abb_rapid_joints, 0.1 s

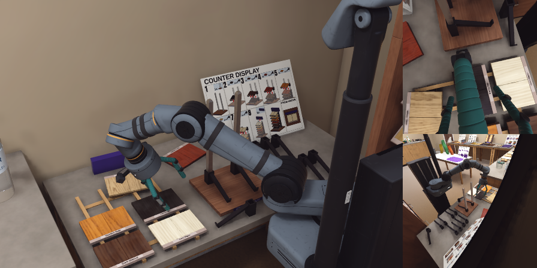R joints -54 14 56 64 -50 94 79, 520 295 63, 0 -46 -89, -86 -45 23, 128. Torso joints 667. Base. Camera -569 798 1037, 73 -43 -53, -51 -86 0
MoveAbsJ [-53.9,14.1,56.5,64.5,-49.6,93.6,79.0], vmax, fine, tool0;
g_MoveTo 128.0;
Set_torso [667.4];
Set_base [0.0,0.0,0.0];

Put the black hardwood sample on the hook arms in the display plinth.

MoveAbsJ [-54.1,14.4,58.4,64.7,-48.6,90.6,80.9], vmax, fine, tool0;
Set_base [0.0,0.1,0.0];
